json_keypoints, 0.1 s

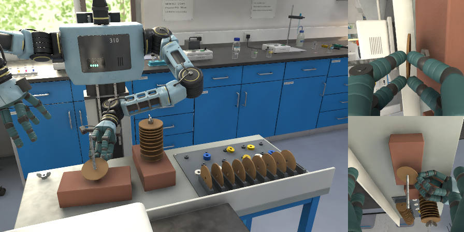R 524 -233 223, 7 37 -93, -99 17 0, 112, tips 19 -66 131, 19 66 131, -19 66 131, -19 -66 131. L 504 -81 98, 90 -33 -28, -26 9 -96, 0, tips 19 8 131, 19 -7 132, -19 -6 131, -19 9 131. Base. Camera 1255 -88 534, -87 28 -39, 31 95 0
{"right": {"points": [515.7, -277.4, 333.9, 588.4, -243.8, 222.9, 458.6, -221.4, 222.8], "thumb": [18.6, -65.9, 131.1], "index": [18.6, 65.8, 131.2], "middle": [-18.6, 65.7, 131.2], "ring": [-18.6, -65.7, 131.2]}, "left": {"points": [395.8, -42.2, 131.6, 501.6, -80.2, 88.5, 506.9, -82.1, 107.7], "thumb": [18.6, 8.5, 130.9], "index": [18.6, -7.3, 131.6], "middle": [-18.6, -6.4, 131.2], "ring": [-18.6, 9.4, 130.6]}, "base": [0.0, 0.0, 0.000]}

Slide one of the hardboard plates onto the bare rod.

{"right": {"points": [513.1, -275.9, 335.6, 586.1, -242.6, 224.6, 456.3, -220.2, 224.2], "thumb": [18.6, -65.8, 131.2], "index": [18.6, 65.7, 131.2]}, "left": {"points": [369.8, -24.4, 182.3, 473.2, -63.1, 132.4, 481.7, -67.5, 165.0], "thumb": [18.6, 19.1, 130.9], "index": [18.6, -18.8, 131.5], "middle": [-18.6, -18.0, 131.2], "ring": [-18.6, 20.0, 130.6]}, "base": [-0.1, 0.0, 0.000]}
